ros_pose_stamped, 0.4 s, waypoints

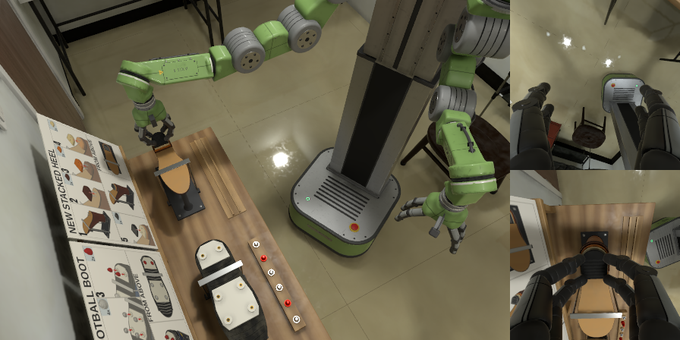R 582 -474 962, 0 0 -100, -89 45 0, 26, tips 18 -22 147, 18 20 146, -18 20 146, -18 -20 146. L 397 326 987, 0 0 -100, 0 -100 0, 126, tips 18 74 147, 18 -74 147, -18 -74 147, -18 74 147. Base. Camera 971 230 1922, -41 -34 -85, -60 80 -3
right_pose: {position: {x: 0.5824, y: -0.4741, z: 0.9620}, orientation: {x: -0.526, y: 0.850, z: 0.000, w: 0.000}}
right_gripper: {position: 0.0259}
right_thumb: {thumb_x: 0.0184, thumb_y: -0.0217, thumb_z: 0.1468}
right_index: {index_x: 0.0184, index_y: 0.0201, index_z: 0.1463}
right_middle: {middle_x: -0.0184, middle_y: 0.0202, middle_z: 0.1463}
right_ring: {ring_x: -0.0184, ring_y: -0.0202, ring_z: 0.1463}
left_pose: {position: {x: 0.3973, y: 0.3263, z: 0.9874}, orientation: {x: -1.000, y: 0.000, z: 0.000, w: 0.000}}
left_gripper: {position: 0.1261}
left_thumb: {thumb_x: 0.0184, thumb_y: 0.0740, thumb_z: 0.1466}
left_index: {index_x: 0.0184, index_y: -0.0741, index_z: 0.1465}
left_middle: {middle_x: -0.0184, middle_y: -0.0741, middle_z: 0.1465}
left_ring: {ring_x: -0.0184, ring_y: 0.0741, ring_z: 0.1465}
base: {forward: 0.0000, left: 0.0000, turn_left: 0.000}

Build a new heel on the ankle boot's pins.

right_pose: {position: {x: 0.5839, y: -0.4748, z: 0.9642}, orientation: {x: -0.527, y: 0.850, z: 0.001, w: 0.000}}
right_gripper: {position: 0.0553}
right_thumb: {thumb_x: 0.0184, thumb_y: -0.0353, thumb_z: 0.1466}
right_index: {index_x: 0.0184, index_y: 0.0362, index_z: 0.1466}
right_middle: {middle_x: -0.0184, middle_y: 0.0356, middle_z: 0.1465}
right_ring: {ring_x: -0.0184, ring_y: -0.0353, ring_z: 0.1466}
left_pose: {position: {x: 0.3984, y: 0.3252, z: 0.9873}, orientation: {x: -1.000, y: 0.000, z: 0.000, w: 0.000}}
base: {forward: 0.0000, left: -0.0002, turn_left: 0.000}
